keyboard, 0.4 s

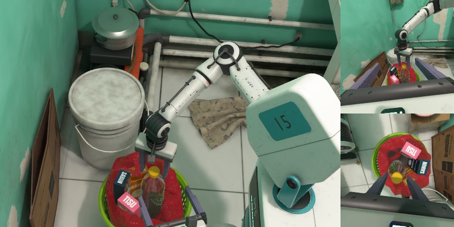R 52 1528 977, 0 100 0, -94 0 34, 70. L 78 1317 757, -28 31 91, 96 0 30, 128. Camera 1988, 5 78 63, 100 -7 0

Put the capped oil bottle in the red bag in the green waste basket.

R> r35
